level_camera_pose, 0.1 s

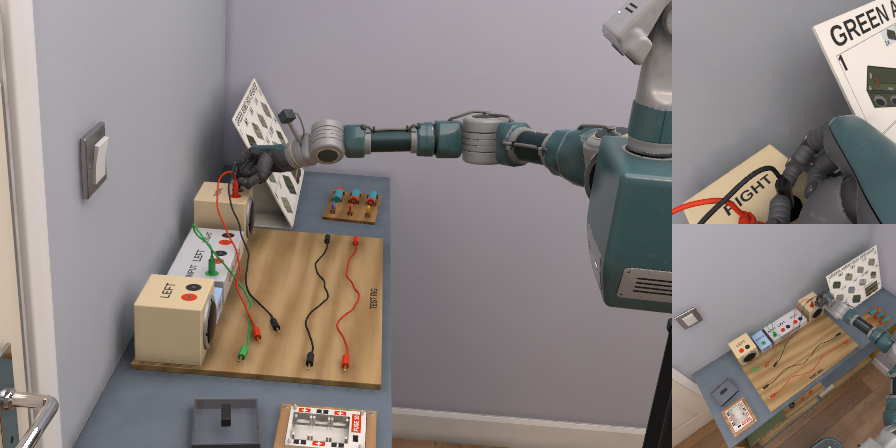R -172 648 1754, -67 68 -30, -48 -8 87, 1, tips 19 34 106, 19 56 108, 7 45 63, -10 43 55, -22 42 50. Base. Camera 776, 2 38 92, 100 -6 0
R457662689433568470452492587001t500500500i500500500m500500500r500500500l500500500 B500500500

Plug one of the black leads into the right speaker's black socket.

R457661689433568470452492587003t500499500i500501500m500500501
